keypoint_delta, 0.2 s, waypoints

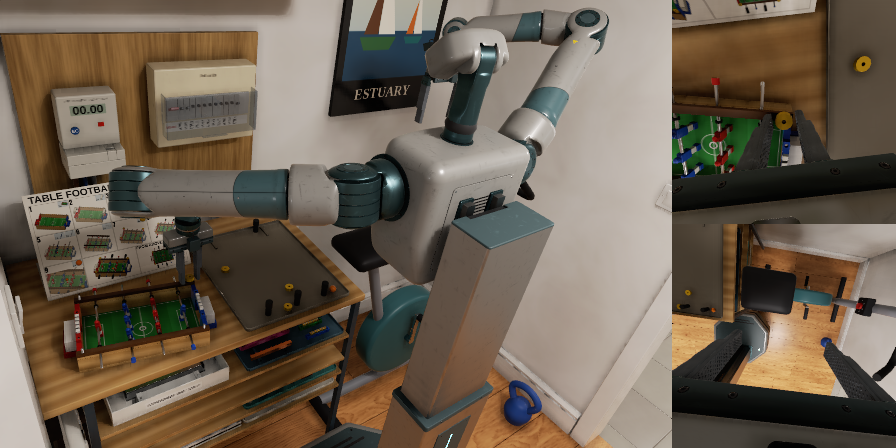R 387 527 1528, 0 100 0, 82 0 57, 128. L -299 981 1166, 1 100 0, 79 0 61, 35. Base. Camera 1903, 7 53 84, 99 -14 0

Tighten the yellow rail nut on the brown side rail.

R500500500 L499500500474500520528500483 B500500500
